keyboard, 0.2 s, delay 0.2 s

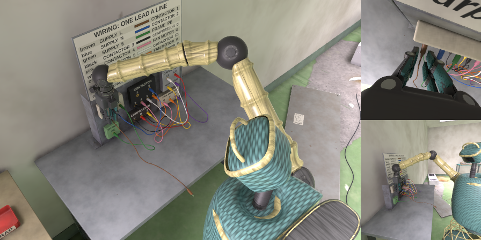R -306 972 966, -6 100 5, 74 1 68, 21. Base. Camera 1193, 0 72 70, 100 0 0

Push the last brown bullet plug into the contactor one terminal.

> d13 r18 s13
